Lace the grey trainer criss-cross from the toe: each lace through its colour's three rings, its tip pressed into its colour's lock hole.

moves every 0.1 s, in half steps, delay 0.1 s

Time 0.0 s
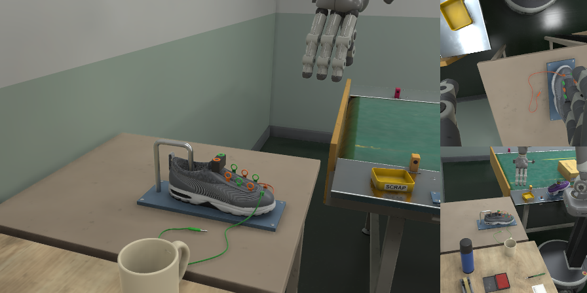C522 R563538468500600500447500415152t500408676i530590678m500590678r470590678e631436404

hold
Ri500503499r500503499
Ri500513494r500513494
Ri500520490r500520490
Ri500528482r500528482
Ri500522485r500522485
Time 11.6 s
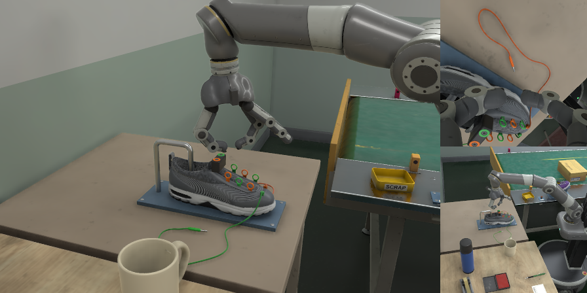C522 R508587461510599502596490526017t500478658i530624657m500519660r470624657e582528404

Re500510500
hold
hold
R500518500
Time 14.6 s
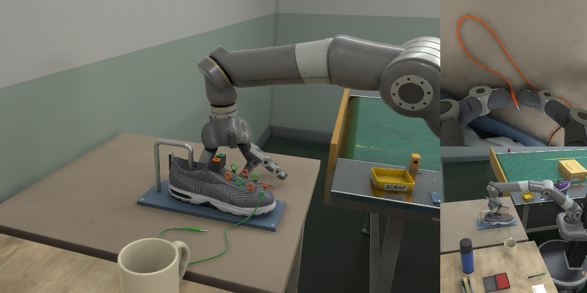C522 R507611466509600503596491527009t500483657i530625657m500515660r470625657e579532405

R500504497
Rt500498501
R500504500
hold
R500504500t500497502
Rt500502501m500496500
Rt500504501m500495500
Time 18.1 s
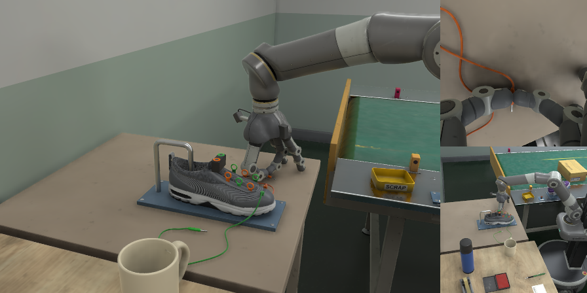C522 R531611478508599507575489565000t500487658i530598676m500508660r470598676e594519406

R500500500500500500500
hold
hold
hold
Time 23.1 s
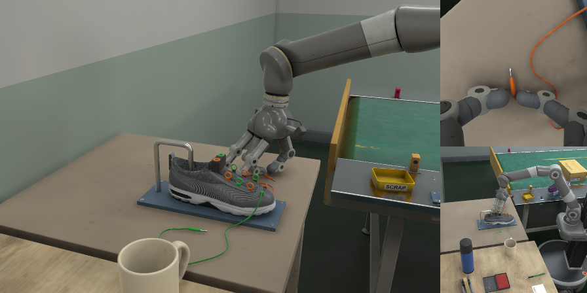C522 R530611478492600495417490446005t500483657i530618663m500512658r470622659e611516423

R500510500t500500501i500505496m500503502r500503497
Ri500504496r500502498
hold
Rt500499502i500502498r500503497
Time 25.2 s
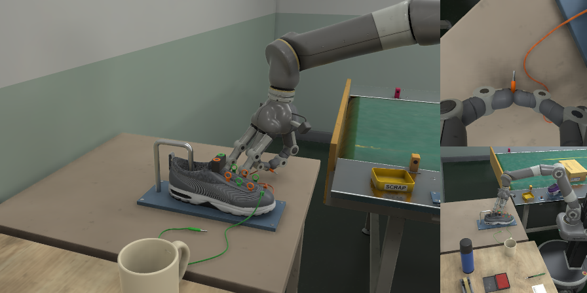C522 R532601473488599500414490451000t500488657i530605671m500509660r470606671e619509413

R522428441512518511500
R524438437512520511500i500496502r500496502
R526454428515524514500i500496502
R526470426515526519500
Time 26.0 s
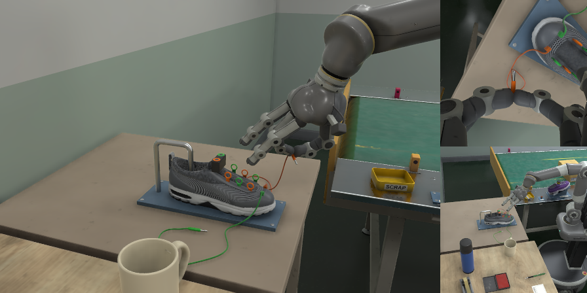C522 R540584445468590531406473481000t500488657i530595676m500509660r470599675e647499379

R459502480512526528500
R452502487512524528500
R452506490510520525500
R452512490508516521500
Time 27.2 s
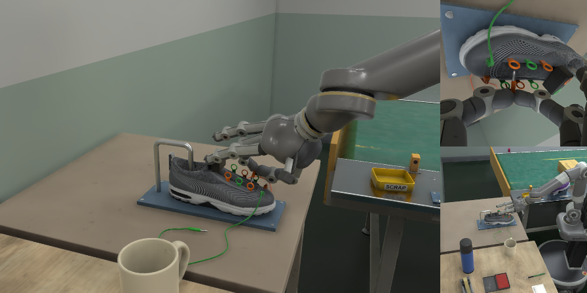C522 R520589439455572553416446501000t500488657i530595676m500509660r470598675e640499383

R500502497498500501500
R500504493496500501500
R498506490493500500500
R496508488491500501500
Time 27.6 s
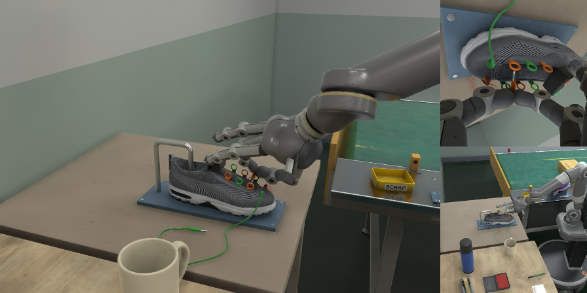C522 R520589438454573551416446502000t500488657i530595676m500509660r470598675e640499383

R496508488488502501500
R495508486490502500500
R494506487
R495506486503498500500
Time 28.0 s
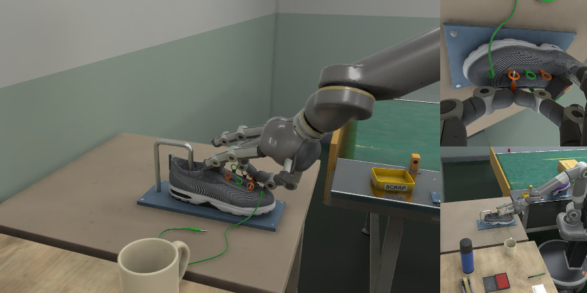C522 R519591435455576546416446507000t500488657i530595676m500509660r470598675e639499384

R498504487510498500500
R498504490513498501500
hold
R500500500503500500500
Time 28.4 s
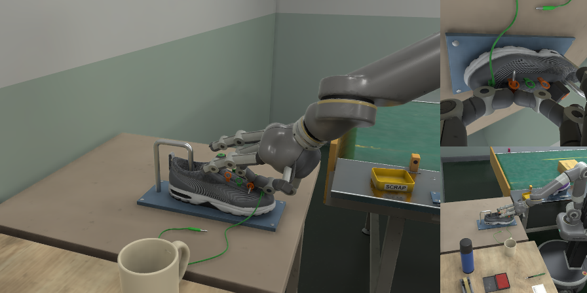C522 R518592432453573551416445502000t500488657i530595676m500509660r470598675e638499384

hold
hold
Rt500513491m500479486r500499500
Rt500505497m500492496
Rt500499500m500501500r500501500
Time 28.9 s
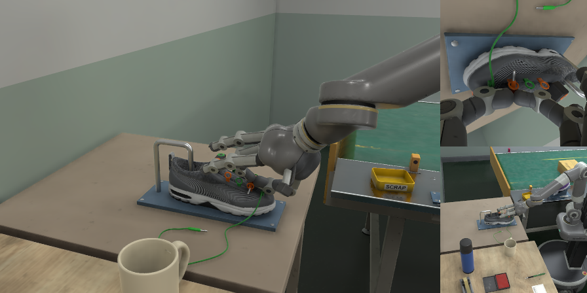C522 R518592432453572551416445502000t500488658i530595676m500509660r470597675e638499384

Rt500498500m500502500r500501500
Rt500496500m500504500
Rt500496500i500505497m500505500r500504498
Ri500517491r500514492
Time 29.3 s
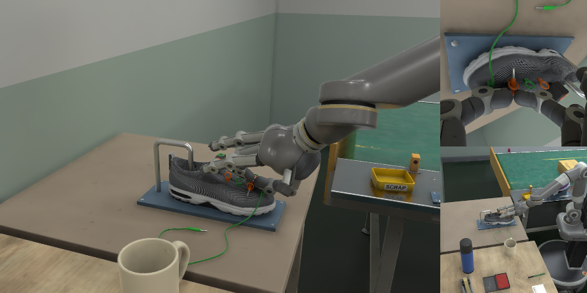C522 R518592432454572551416445502004t500485658i530595676m500512660r470599675e638499384

Ri500517491r500519488
Ri500516490r500516488
R502494499i500511492r500511491
R503490498i500509492r500509492
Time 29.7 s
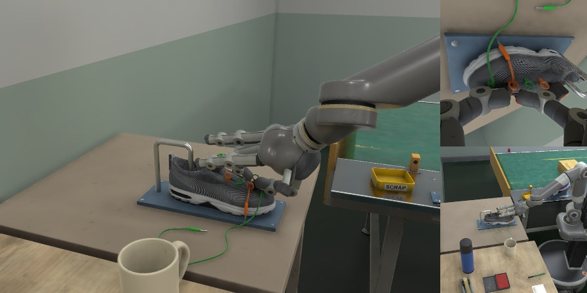C522 R518592432454572551416445502007t500484657i530615665m500514660r470616665e638499383

R503490493505502497500i500509492r500510491
R501492487509502491500r500509492
R497498482515504487500i500505496r500505496
R498502480520506483500r500505496
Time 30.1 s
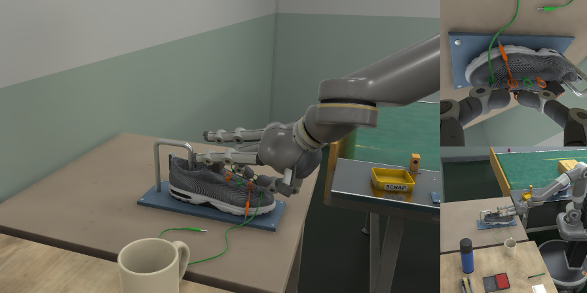C522 R518590430458571557414450500007t500484657i530624658m500514660r470621660e637500384

R494510477522506480500r500504496
R493512476526508477500r500502498e433516540
R494514477526508477500r500502498
R495512482522508480500r500504497
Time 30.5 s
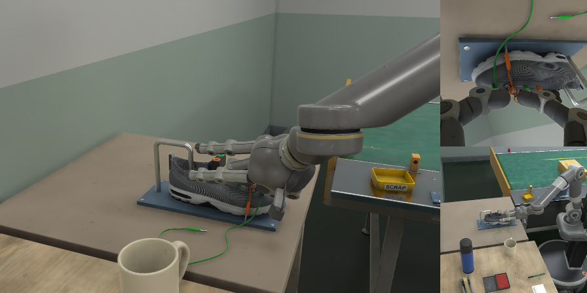C522 R518592425473566571406465497007t500484657i530625657m500514660r470622659e624503391

R496510483519506485500
R496510488515504487500r500502498
R500506493
hold
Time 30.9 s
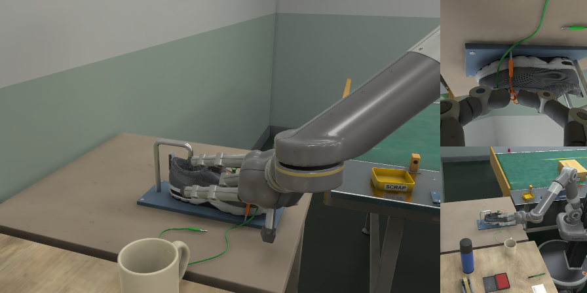C522 R517594422481560578403474496007t500484657i530625657m500514660r470625656e614506393

R501498502
hold
Rt500499500m500501500
R501506504
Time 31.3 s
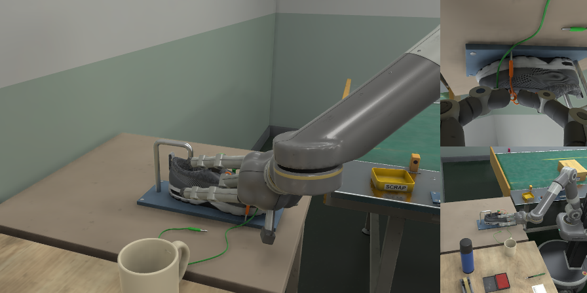C522 R517594423481560578404474496008t500484657i530625657m500515660r470625657e614506393

R501510512
R499514516502500499500
R499512516
R499510513
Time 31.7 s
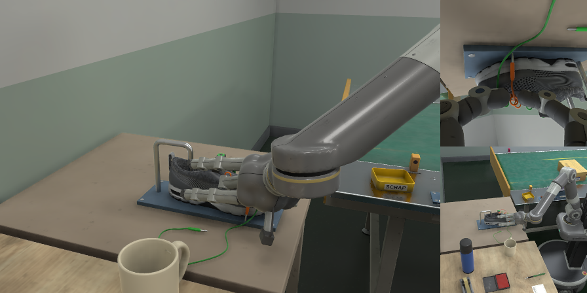C522 R517597425481559578403475496009t500483657i530625657m500515660r470625657e613507394

R500506510
R499504506
hold
Rt500499501
hold
Rt500504501m500496500
Rm500495500
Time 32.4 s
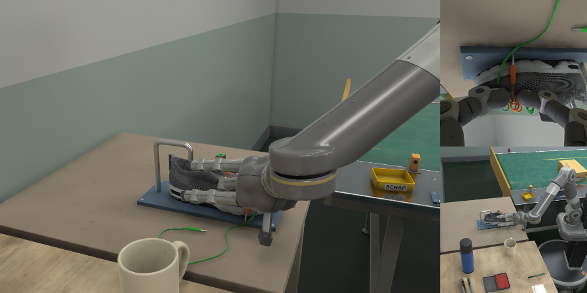C522 R517597427481559578403475496008t500483658i530625657m500515660r470625657e612507394

R500502503t500505500m500495500
Rt500504500m500495500
Rt500504500m500495500
Rm500495500
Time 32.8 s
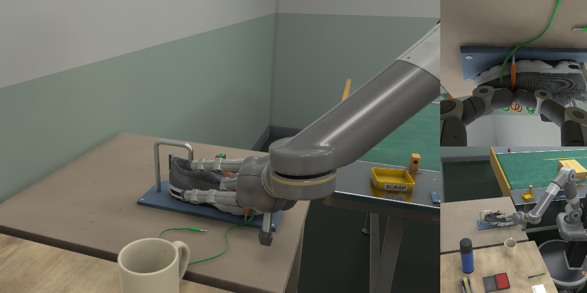C522 R517597427481559578403475496000t500488658i530625657m500509661r470625657e612507394

Rt500504500m500494499
Rt500504500
Rt500501499m500496498r500499501
Rt500504497i500495504m500492495r500495505
Rt500506496i500493506m500488493r500493506
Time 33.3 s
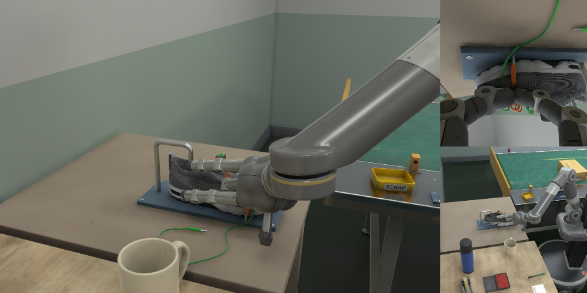C522 R517597427481559578403475496000t500489658i530624658m500508661r470624658e612507394

Ri500493506m500488493r500493506
Ri500492506r500492506
Ri500492506r500492506
R497500500i500492506r500492506
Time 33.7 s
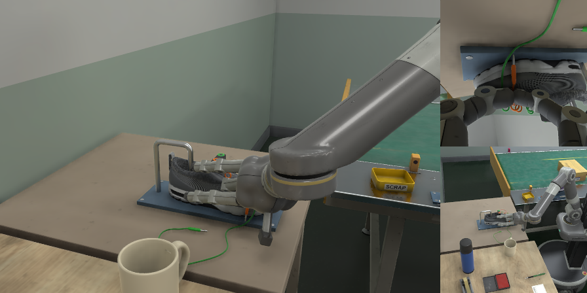C522 R517597427481559578403475496000t500489658i530614665m500507661r470615665e612507394

R495498496i500492505r500492505
R493496490i500492505r500492505
R484494487494500499500i500492505r500493504
R468494486487502499500i500492505r500493504
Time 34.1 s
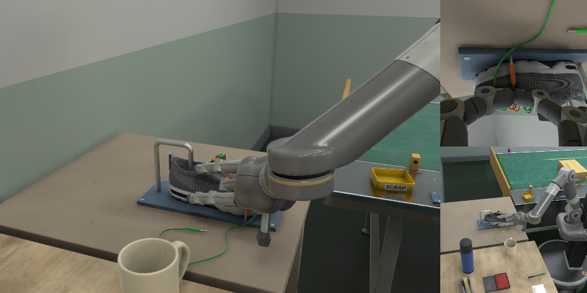C522 R515597425481561577403475497000t500489658i530605671m500507661r470605671e611507394

R451494486478502500500r500494503
R436494486473502499500i500496502r500495503
R426492488468502500500r500496502
R417494492463502499500r500496502
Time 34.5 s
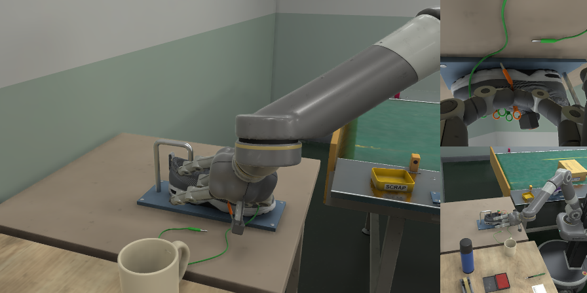C522 R501596422484575565403475504000t500489658i530599675m500507661r470599675e604512399

R414494496460502499500i500499500r500498501e444544546
R413496502458502500500i500498500r500498500
R419498506461504500500i500498501
R426498505463504499500i500497501r500498500
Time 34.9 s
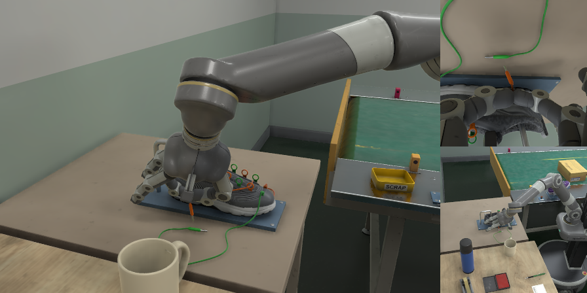C522 R483595421486591540403480513000t500489658i530597675m500507661r470596676e590523407

R441506500464504498500
R461514496467504498500
R486522483473502499500
R509526474478502500500
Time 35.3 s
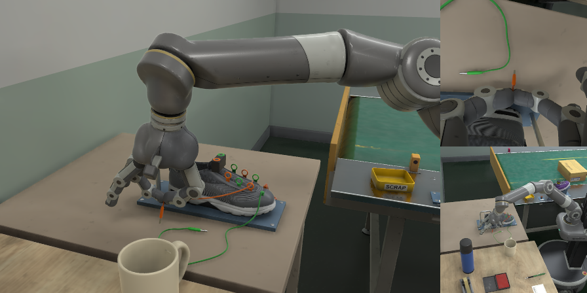C522 R474598419489598517403486520000t500489658i530594676m500507661r470595676e580534412

R527532469483502500500
R535532466486502500500
R536530465488502501500e530482525
R533526467492500499500e524488520
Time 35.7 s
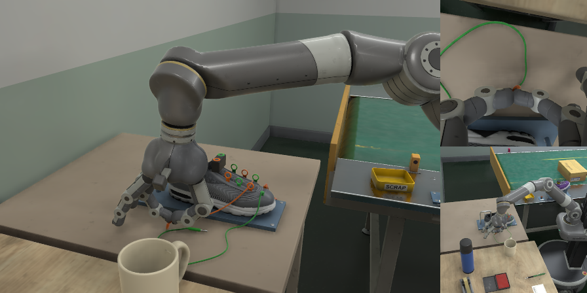C522 R481605411489599507403488523000t500489658i530594676m500507661r470595676e586531417

R528522473493500497500
R520514479494500499500
R512506489
hold
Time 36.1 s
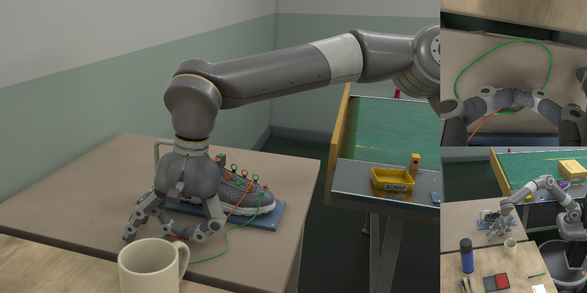C522 R485608406490599503403490523000t500489658i530594676m500507661r470595676e589529419

hold
hold
hold
R500498500t500503497i500507497m500493494r500507497
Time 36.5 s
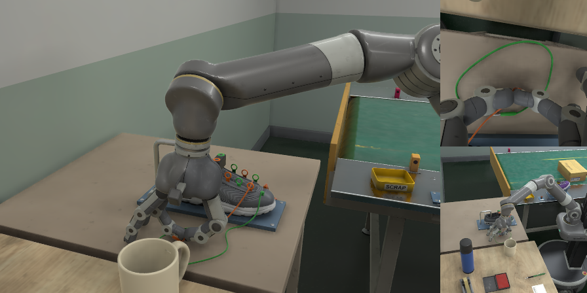C522 R485608406490599503403490523000t500489658i530594676m500507661r470595676e589529419

Rt500496499i500517491m500503497r500519490
R500496500t500491500i500526484m500510498r500524486
R498492504500494500500t500490500m500512499r500521485
R496488508500486500500i500514489m500509501r500514489
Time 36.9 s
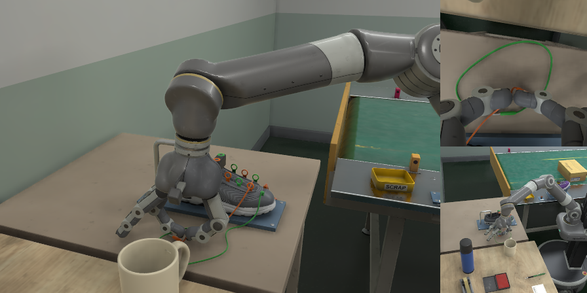C522 R485607407490599503403490521008t500483658i530618663m500514659r470617663e589529419

R493484515499474498500t500496500i500507494
R490480521499464498500t500499500
R488478525499458498500
R487478524500456500500
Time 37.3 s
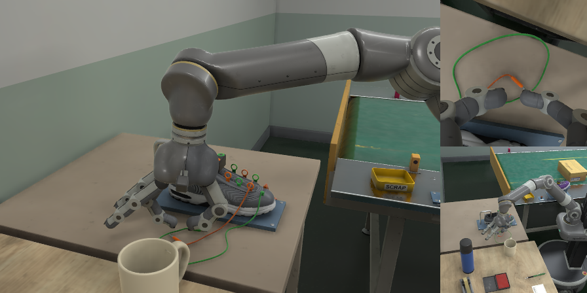C522 R483603411491600500400491496016t500479657i530624657m500518660r470625657e588531420

R488484521500462500500
R491488519502470499500
R495494511502484499500
R498498501500496500500
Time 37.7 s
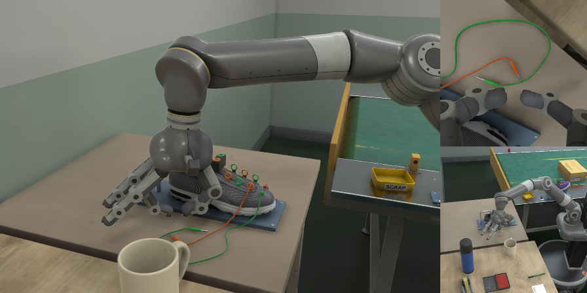C522 R481601414491600498404491475016t500479658i530625657m500519660r470625657e586533421

hold
hold
R503508493500486500500t500504500m500496500
R506518484500470500500t500502499i500499501m500498499r500499501e502506513
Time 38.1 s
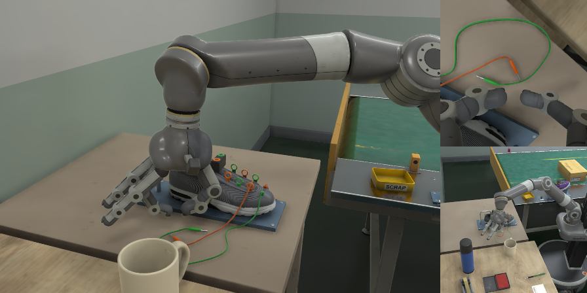C522 R481601414491600497405491470015t500480658i530625657m500518660r470625657e586533421

R507524478500460500500t500503500i500500499m500497500r500500499
R508528477500454500500t500501500i500499501m500498499r500499501
R507526475498456501500t500503499i500496504m500495498r500495504
R506526481498462501500t500499500i500501500m500499500r500501500
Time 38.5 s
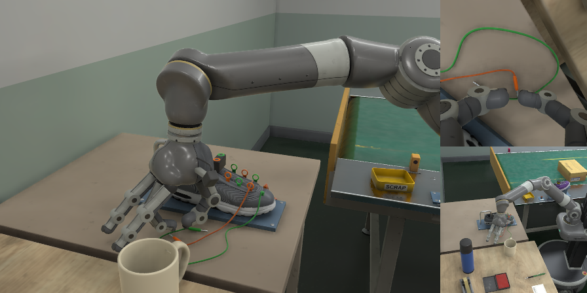C522 R483607408493600494420491441009t500482657i530624658m500515659r470623658e586535424

R504522488498474501500t500502499i500498501m500496499r500498502
R503518493500488500500t500500501i500502498m500500501r500503498
R500514497500496500500t500503499i500498501m500497499r500497502
R500512500t500500501i500502498m500502502r500502498
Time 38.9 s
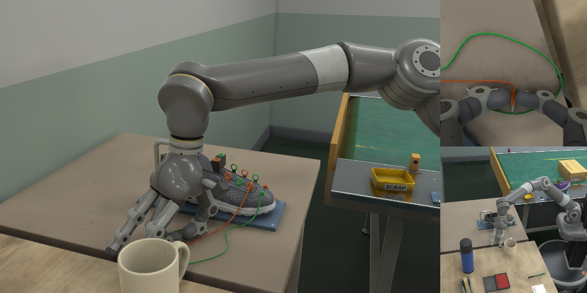C522 R483611407493600493428490431006t500483657i530623658m500512659r470623658e586536425

hold
Ri500503498r500503497
Rr500505496
Rt500498502m500501500
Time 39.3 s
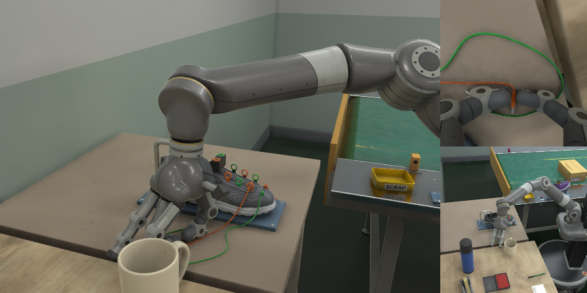C522 R483612407493600493428490431006t500484657i530625656m500514660r470620661e586536425

Rt500503502m500495500r500505496
hold
Rt500504501m500495500
Rt500504501m500495500
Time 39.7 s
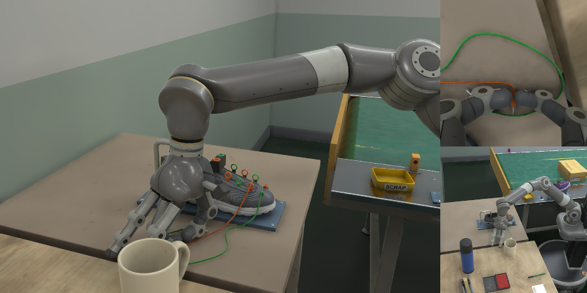C522 R484612407493600493428490431000t500487657i530625657m500510660r470624657e586536425

Rt500499500m500499499
Rt500505497i500498502m500489493r500498502
Rt500511492i500495505m500479485r500494505
Rt500516488i500491508m500473479r500493506
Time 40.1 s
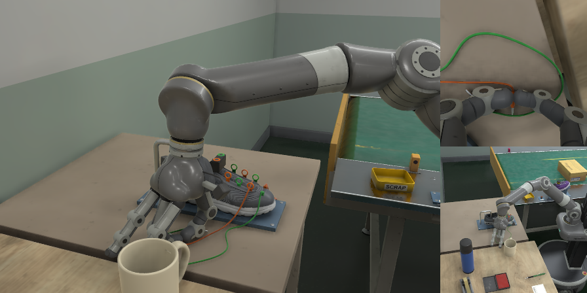C522 R484612407493600493428490431000t500487657i530623659m500509660r470623659e586536425

Ri500491507m500473480r500492506
R502502499t500517488i500492506r500492506
R506490501498502501500i500492506m500473480r500492506
R513474505500506503500i500492505r500492505
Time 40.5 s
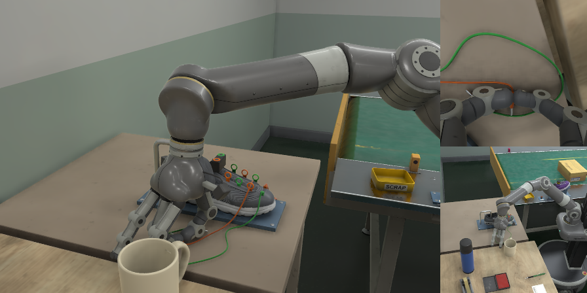C522 R484611407493599493428490432000t500488657i530613667m500508659r470613666e587535425

R530456511497512507500i500492505r500492505
R544444513494518509500t500518488m500472480r500492505e567458522
R557436522491524511500i500494504r500492505
R566436525488528514500i500494503r500492505
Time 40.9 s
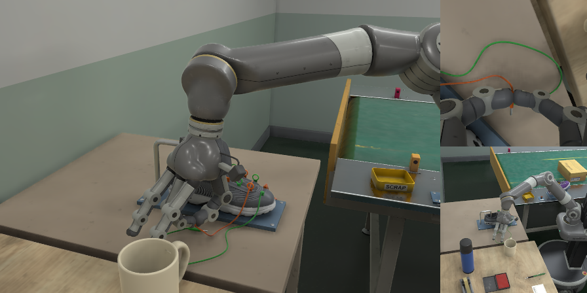C522 R492600410485598491420482442000t500488658i530605672m500508660r470604672e601526429

R572444523485530513500e613430487
R573454524485532513500e612424454
R569466525483534514500t500519487i500497501m500472478r500499500e606430436
R569476525479534515500i500496502e597442425
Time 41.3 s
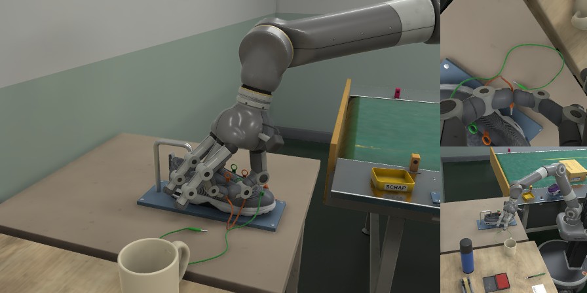C522 R508589415471594485412467466000t500488658i530599674m500508660r470598675e626510421

R558486528476536514500e579456428
R544488525476536514500i500497501r500498501e556466427
R529490524475534513500e535476434
R512490521472534512500e519488457
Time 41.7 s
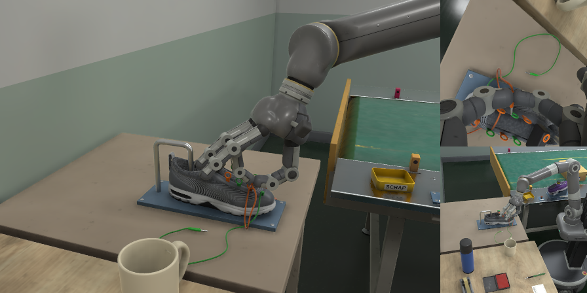C522 R518586421455587479411454497000t500488658i530595676m500508660r470597676e639502404

R499490520470532513500e515496482
R493492522470530513500e513498501
R492496523474526511500e509502516
R490502524479522508500e508506529
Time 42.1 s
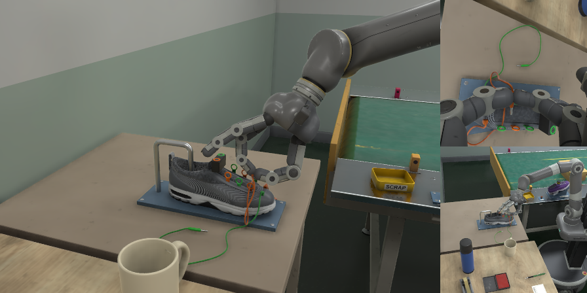C522 R517584424443578474418449525000t500488658i530595676m500508660r470596676e641501402

R489506527485514506500e505510535
R488510525491508504500e500512539
R489510522
R491508519498502501500
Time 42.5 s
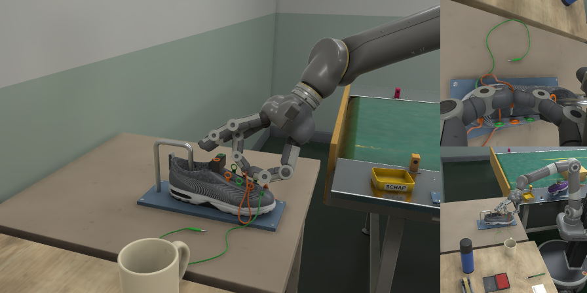C522 R514586430438573472423449538000t500488658i530595676m500508660r470596676e642503410

R495506511
hold
hold
hold
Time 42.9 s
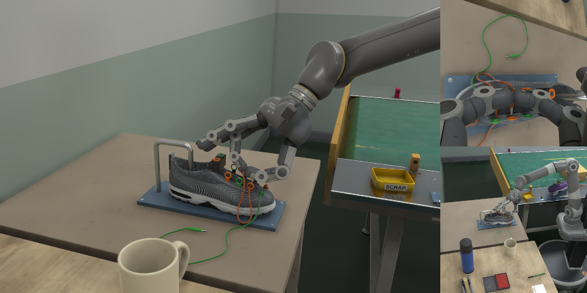C522 R513587432438573472423449539000t500488658i530595676m500508660r470596676e642505413

hold
R500500503502500499500
R499502506504500495500
R499506508506502491500
R498508511508502490500
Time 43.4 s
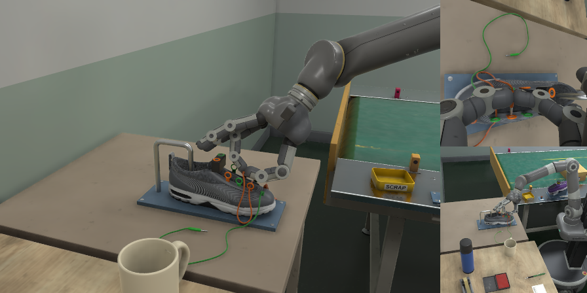C522 R513587433440575473422450538000t500488658i530595676m500508660r470596676e640505413

R498506511508502487500
R499506513507504485500
R501506512506506491500
R502506510503508498500
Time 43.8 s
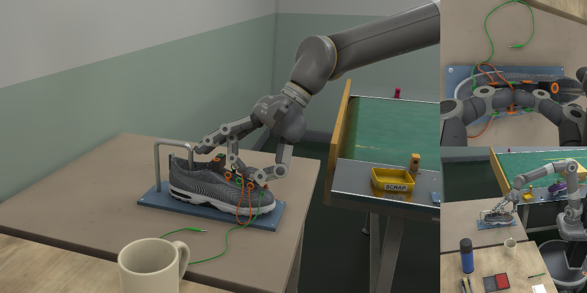C522 R513589436446582479418456537000t500488658i530595676m500508660r470596676e637505412

R502504510501512504500
R501502509499518508500
R502502506498518511500
R502502503498516511500
